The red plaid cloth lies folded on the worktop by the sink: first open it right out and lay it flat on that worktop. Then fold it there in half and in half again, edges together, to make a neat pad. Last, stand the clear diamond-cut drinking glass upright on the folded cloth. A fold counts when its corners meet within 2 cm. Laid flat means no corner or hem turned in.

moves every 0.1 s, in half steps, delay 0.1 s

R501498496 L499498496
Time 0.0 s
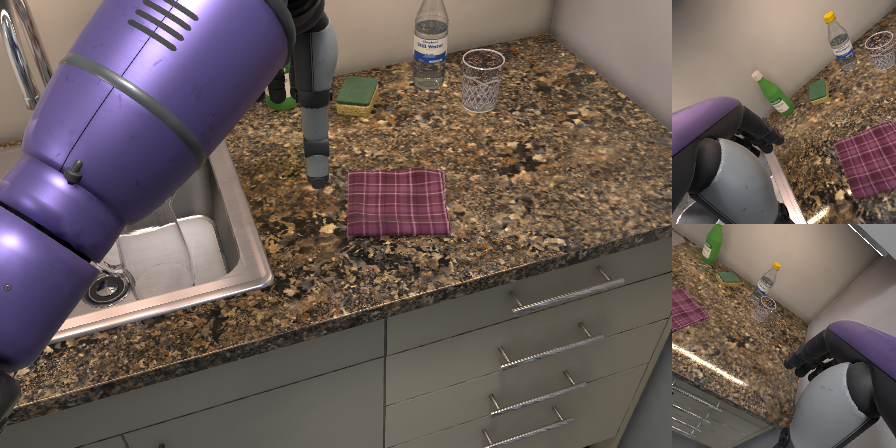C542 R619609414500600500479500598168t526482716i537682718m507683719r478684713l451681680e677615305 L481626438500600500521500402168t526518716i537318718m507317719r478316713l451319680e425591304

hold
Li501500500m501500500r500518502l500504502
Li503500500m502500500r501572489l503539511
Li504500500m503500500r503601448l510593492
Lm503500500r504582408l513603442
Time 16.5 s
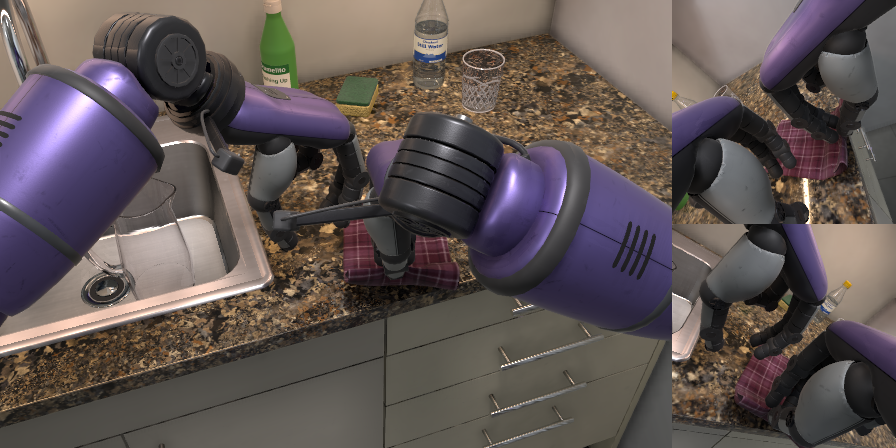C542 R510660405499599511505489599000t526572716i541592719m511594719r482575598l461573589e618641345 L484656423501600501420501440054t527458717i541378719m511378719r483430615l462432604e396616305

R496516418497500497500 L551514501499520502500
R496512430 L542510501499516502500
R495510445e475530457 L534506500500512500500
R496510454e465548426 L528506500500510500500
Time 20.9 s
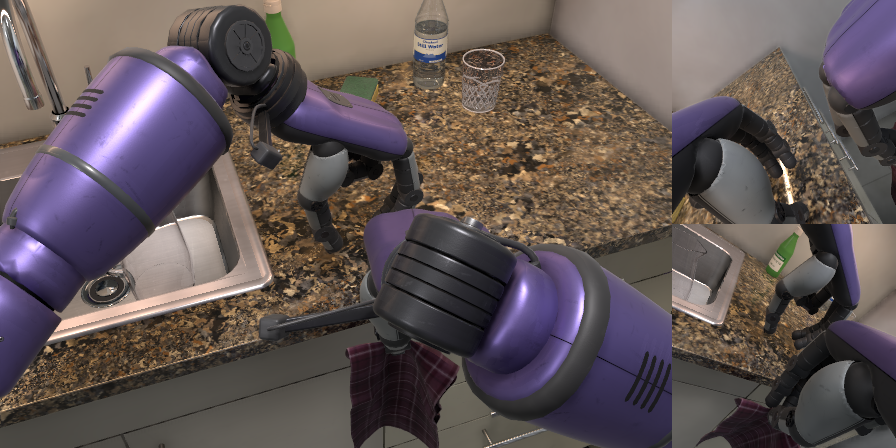C542 R509665382501599510504490599000t526572716i541592719m511594719r482575598l461573589e612655326 L499661424498600499409498459054t527458717i541378719m511378719r483430615l462432604e408615315

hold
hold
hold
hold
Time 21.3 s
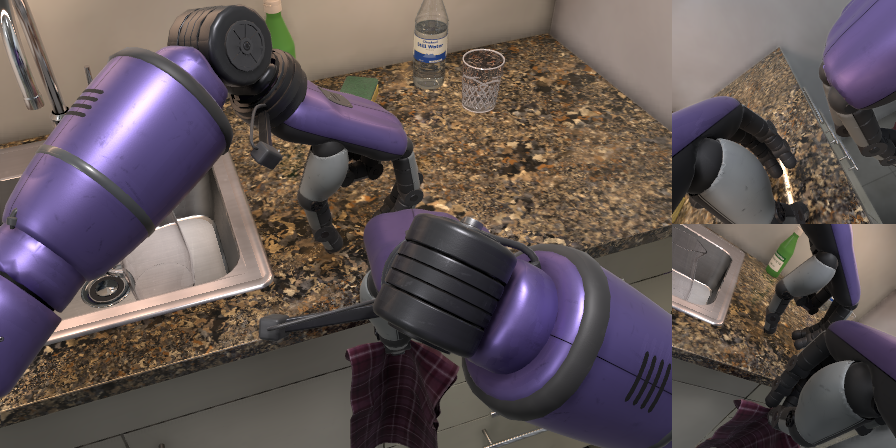C542 R509665382501599510504490599000t526572716i541592719m511594719r482575598l461573589e612655326 L499661424498600499409498459054t527458717i541378719m511378719r483430615l462432604e408615315

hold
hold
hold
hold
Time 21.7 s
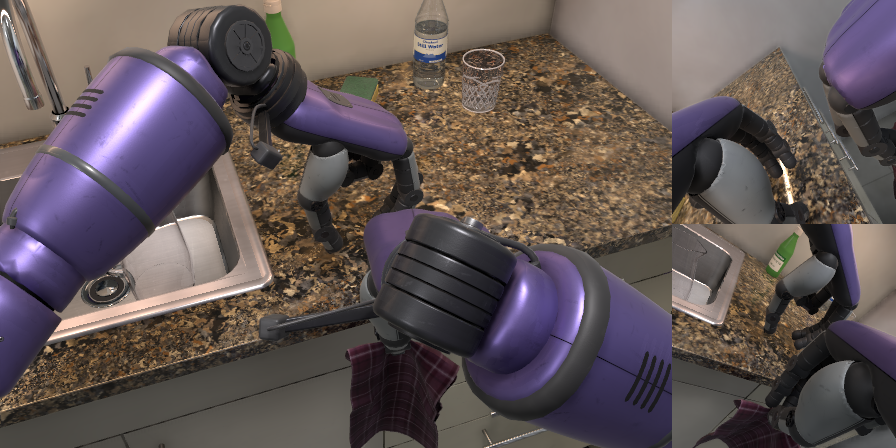C542 R509665382501599510504490599000t526572716i541592719m511594719r482575598l461573589e612655326 L499661424498600499409498459054t527458717i541378719m511378719r483430615l462432604e408615315

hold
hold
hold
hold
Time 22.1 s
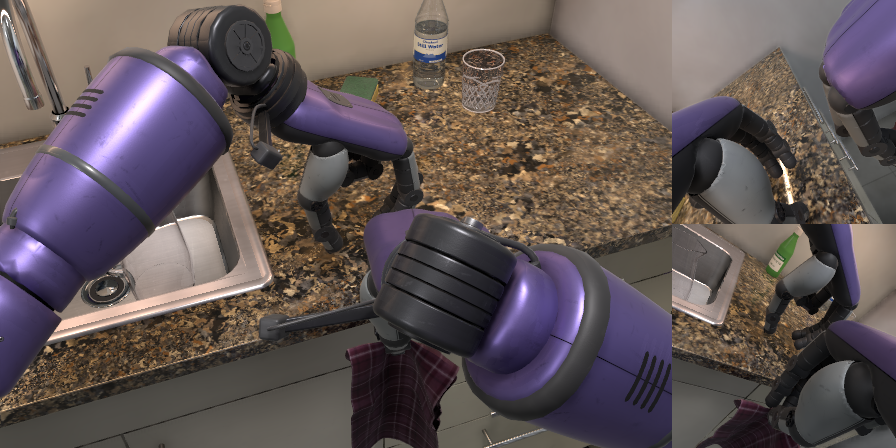C542 R509665382501599510504490599000t526572716i541592719m511594719r482575598l461573589e612655326 L499661424498600499409498459054t527458717i541378719m511378719r483430615l462432604e408615315

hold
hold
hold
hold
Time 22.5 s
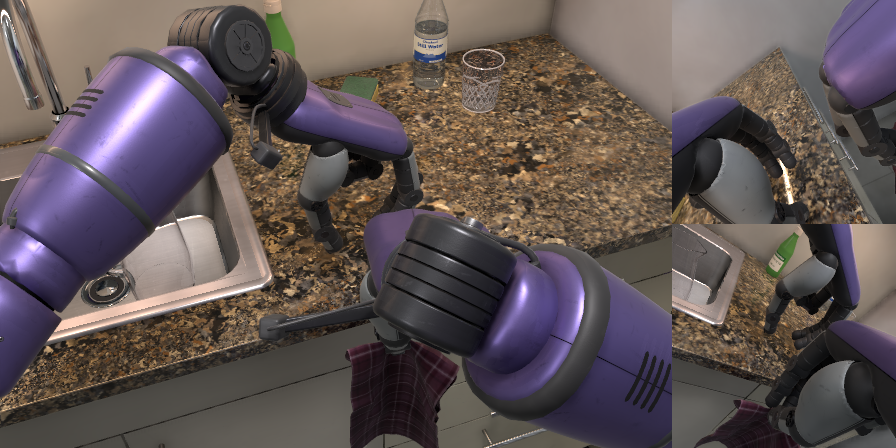C542 R509665382501599510504490599000t526572716i541592719m511594719r482575598l461573589e612655326 L499661424498600499409498459054t527458717i541378719m511378719r483430615l462432604e408615315

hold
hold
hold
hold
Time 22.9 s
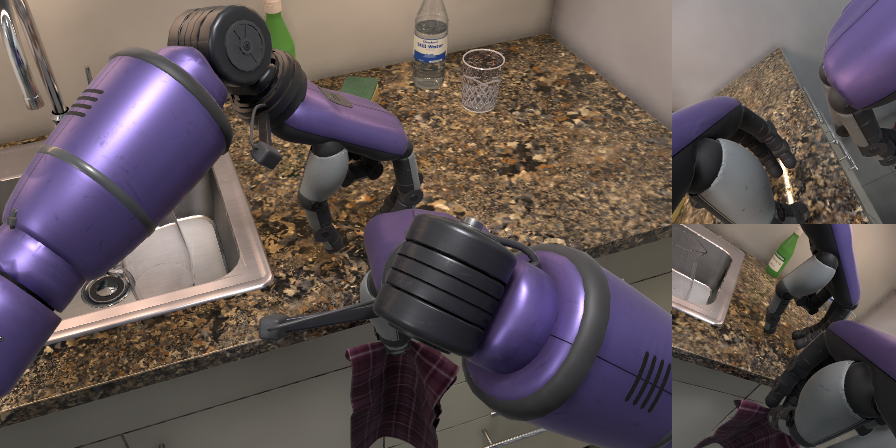C542 R509665382501599510504490599000t526572716i541592719m511594719r482575598l461573589e612655326 L499661424498600499409498459054t527458717i541378719m511378719r483430615l462432604e408615315

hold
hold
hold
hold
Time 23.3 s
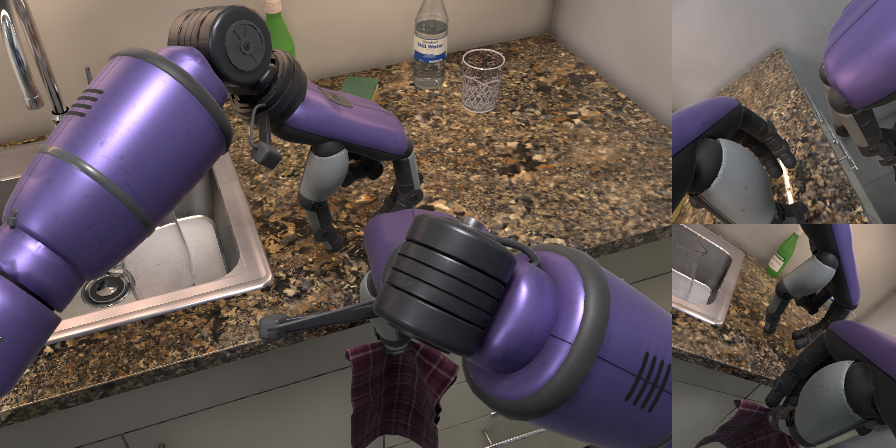C542 R509665382501599510504490599000t526572716i541592719m511594719r482575598l461573589e612655326 L499661424498600499409498459054t527458717i541378719m511378719r483430615l462432604e408615315

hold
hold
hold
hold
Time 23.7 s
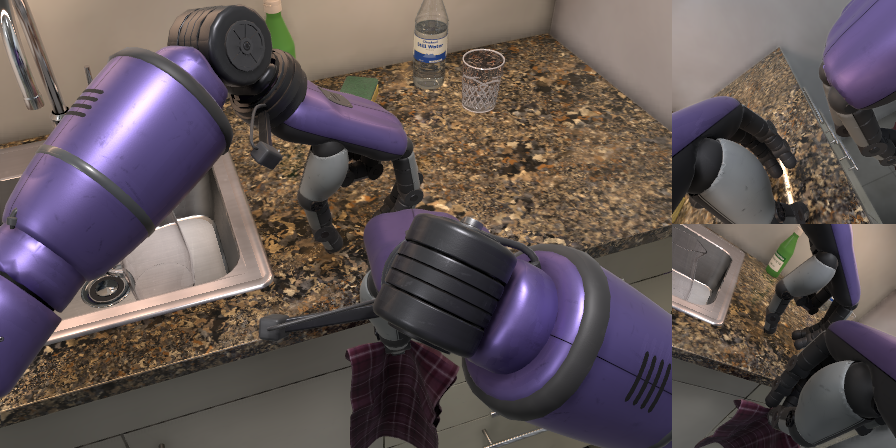C542 R509665382501599510504490599000t526572716i541592719m511594719r482575598l461573589e612655326 L499661424498600499409498459054t527458717i541378719m511378719r483430615l462432604e408615315

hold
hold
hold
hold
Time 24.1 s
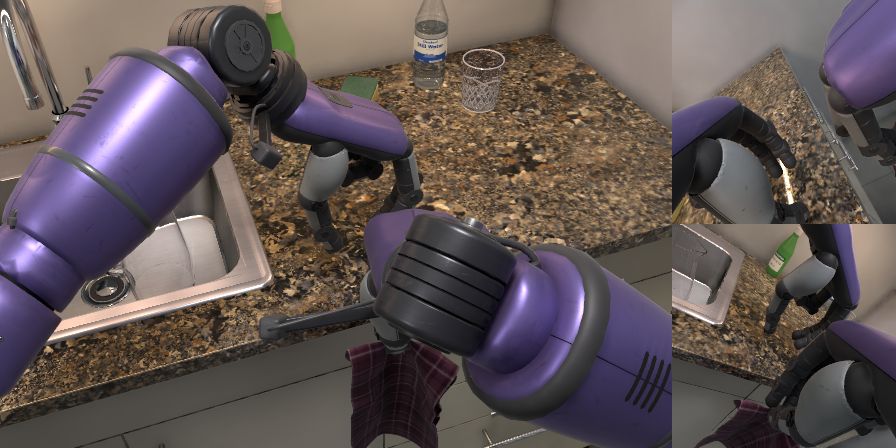C542 R509665382501599510504490599000t526572716i541592719m511594719r482575598l461573589e612655326 L499661424498600499409498459054t527458717i541378719m511378719r483430615l462432604e408615315

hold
Re494504494
Re484514473
Re477520458
Re477518453
